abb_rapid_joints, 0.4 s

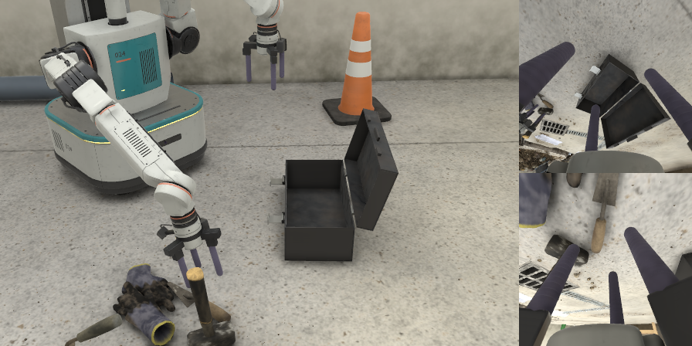R joints 105 18 23 52 -14 -54 -47, 820 -305 116, 21 7 -98, -90 41 -16, 78. L joints 170 -14 -12 116 37 -68 -1, 499 268 399, 0 0 -100, 0 100 0, 116. Torso joints 13. Camera 1681 -910 1023, -62 59 -51, 70 71 -3
T_ROB_R: MoveAbsJ [105.2,18.1,22.8,51.8,-14.3,-53.6,-47.3], vmax, fine, tool0;
T_ROB_R: g_MoveTo 78.4;
T_ROB_L: MoveAbsJ [169.8,-13.5,-12.2,115.5,36.7,-68.3,-0.9], vmax, fine, tool0;
T_ROB_L: g_MoveTo 116.0;
Set_torso [13.1];

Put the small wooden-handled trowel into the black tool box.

T_ROB_R: MoveAbsJ [103.5,18.2,23.6,49.7,-14.6,-53.2,-50.0], vmax, fine, tool0;
